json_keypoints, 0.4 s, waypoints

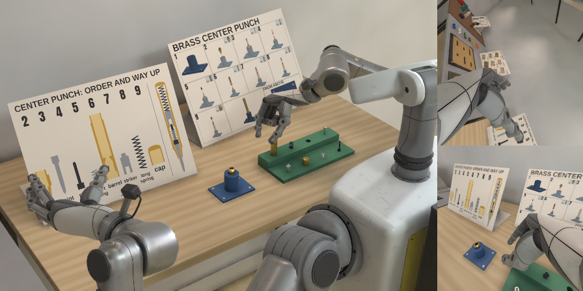R 594 -126 120, -8 51 -86, 99 15 0, 14, tips 15 29 134, 16 72 136, 7 46 77, -11 43 71. L 398 492 362, 91 -40 8, -41 -90 12, 104, tips 9 10 133, 25 -112 135, 6 -113 135, -11 -113 131. Base. Camera -580 886 1072, 68 -50 -54, -60 -80 -1
{"right": {"points": [603.7, -186.7, 223.3, 577.8, -128.2, 120.4, 611.1, -123.0, 120.5], "thumb": [15.1, 29.3, 134.1], "index": [16.4, 72.1, 135.6], "middle": [7.2, 46.3, 77.0], "ring": [-10.8, 43.4, 71.0]}, "left": {"points": [288.5, 540.4, 353.3, 372.8, 436.3, 370.0, 423.2, 548.2, 354.6], "thumb": [8.8, 9.9, 133.1], "index": [24.9, -112.5, 134.8], "middle": [6.5, -112.5, 135.3], "ring": [-11.4, -113.3, 131.3]}, "base": [0.0, 0.0, 0.000]}

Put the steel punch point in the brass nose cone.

{"right": {"points": [572.6, -306.6, 206.0, 574.3, -225.7, 115.9, 607.1, -233.4, 115.9], "thumb": [14.9, 29.4, 134.1], "index": [16.2, 71.6, 134.9], "middle": [7.1, 47.2, 80.1], "ring": [-10.8, 43.6, 71.1]}, "left": {"points": [288.5, 540.1, 353.3, 372.9, 436.1, 370.0, 423.2, 548.0, 354.7]}, "base": [0.0, 0.1, 0.000]}
